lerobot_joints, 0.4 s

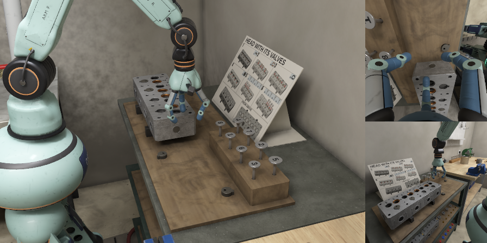R joints 12 18 116 2 42 -160, 415 -89 156, -1 1 -100, -83 56 2, 70, tips 0 -43 145, 37 21 145, -37 22 146. Torso joints 313. Base. Camera 147 -1128 681, 21 86 -45, 97 -26 -4
{"j1.pos": 12.5, "j2.pos": 18.1, "j3.pos": 115.7, "j4.pos": 2.5, "j5.pos": 42.2, "j6.pos": -160.0, "grip.pos": 49, "thumb_x.pos": 0.0, "thumb_y.pos": -42.6, "thumb_z.pos": 145.3, "index_x.pos": 37.4, "index_y.pos": 21.5, "index_z.pos": 145.1, "middle_x.pos": -37.1, "middle_y.pos": 21.7, "middle_z.pos": 145.6, "t1.pos": 312.6, "forward.pos": 0.0, "left.pos": 0.0, "turn_left.pos": 0.0}

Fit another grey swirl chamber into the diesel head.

{"j1.pos": 23.3, "j2.pos": 25.6, "j3.pos": 107.1, "j4.pos": 3.4, "j5.pos": 43.1, "j6.pos": -162.7, "grip.pos": 49, "thumb_x.pos": 0.0, "thumb_y.pos": -42.4, "thumb_z.pos": 145.4, "index_x.pos": 37.5, "index_y.pos": 21.2, "index_z.pos": 145.2, "middle_x.pos": -36.9, "middle_y.pos": 21.5, "middle_z.pos": 145.5, "t1.pos": 312.6, "forward.pos": -0.2, "left.pos": 0.0, "turn_left.pos": 0.0}
